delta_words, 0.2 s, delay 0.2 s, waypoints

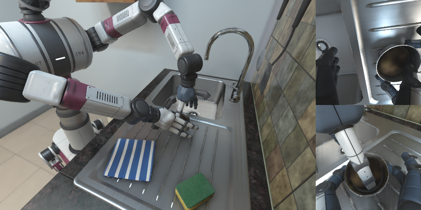R 100 433 486, 74 53 41, 48 0 -88, 75, tips 0 -52 145, 23 78 145, 0 41 146, -23 78 145. L 125 434 541, 2 100 0, -57 1 -82, 126, tips 0 87 139, 23 -74 147, 0 -74 147, -23 -74 147. Camera 1375, 0 58 81, 100 0 0

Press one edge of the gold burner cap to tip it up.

R right 2 near 4 tipaway 0 close 15t500531496i500500500m500459488r500500500 L down 8 away 20 tipaway 2 cw 2 close 1t500481509
